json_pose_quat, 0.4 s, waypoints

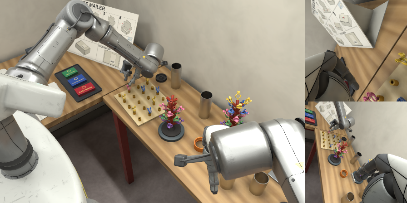R 388 -196 389, 0 0 -100, 71 70 0, 104, tips 9 -10 133, 25 112 135, 7 113 135, -11 113 131. L 607 469 83, -43 9 -90, -13 -99 -3, 13, tips 15 -30 134, 17 -72 135, 7 -47 80, -11 -44 71. Base. Camera 69 -405 960, 43 56 -71, 77 -64 -3
{"right": {"position": [0.388, -0.196, 0.389], "rotation": [0.001, 0.387, 0.922, -0.001], "gripper": 0.104, "thumb": [0.009, -0.010, 0.133], "index": [0.025, 0.112, 0.135], "middle": [0.007, 0.113, 0.135], "ring": [-0.011, 0.113, 0.131]}, "left": {"position": [0.607, 0.469, 0.083], "rotation": [0.031, -0.973, 0.060, 0.222], "gripper": 0.013, "thumb": [0.015, -0.030, 0.134], "index": [0.017, -0.072, 0.135], "middle": [0.007, -0.047, 0.080], "ring": [-0.011, -0.044, 0.071]}, "base": [0.000, 0.000, 0.000]}

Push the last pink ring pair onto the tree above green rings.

{"right": {"position": [0.388, -0.197, 0.389]}, "left": {"position": [0.607, 0.468, 0.046], "thumb": [0.016, -0.030, 0.134], "ring": [-0.010, -0.044, 0.071]}}
